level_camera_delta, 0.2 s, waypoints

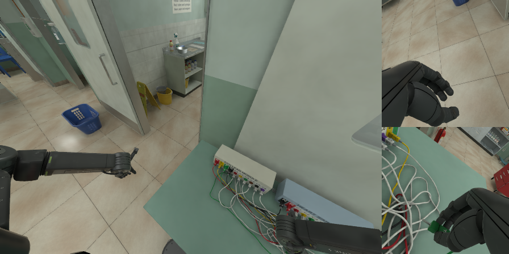R 396 710 4, 3 99 10, 68 5 -73, 8, tips 12 28 104, 19 48 106, 5 49 105, -9 35 48, -18 35 43. L -309 641 300, 29 95 8, 93 -26 -25, 17, tips 13 -24 105, 20 -54 105, 5 -54 105, -8 -33 56, -18 -33 50. Base. Camera 813, 0 71 70, 100 0 0

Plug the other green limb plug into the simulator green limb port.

R538501486501516491492t502517494i499492497m500492496r500500500l500500500 L500500500500500500499t500501500m500500500r500500500l500500500
